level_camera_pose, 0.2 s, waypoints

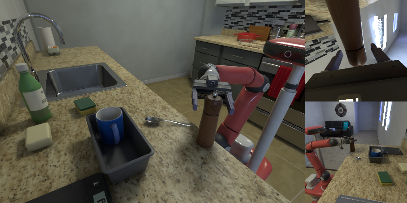R 164 228 369, -22 7 -97, 98 0 -22, 82. Camera 1279, 0 49 87, 100 0 0
R541557342478507403598500478082

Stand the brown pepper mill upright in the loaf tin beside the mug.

R541557342478507403598499478042
